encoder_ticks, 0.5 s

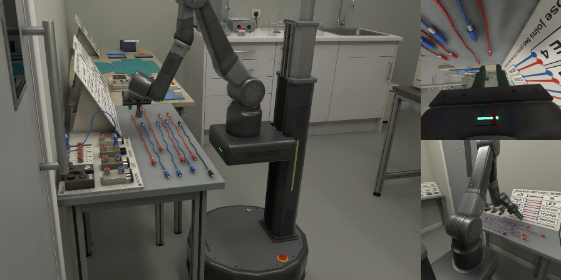R joints -8 40 111 -65 60 -33, 486 -143 73, 3 -79 -62, 100 4 0, 23. Torso joints 364. Base. Camera 650 1490 590, -27 -89 -38, -96 28 4
1956,2508,3316,1306,2726,1676,23,364,0,0,2048

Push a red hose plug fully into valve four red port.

2040,2562,3327,1198,2669,1735,23,364,0,0,2048
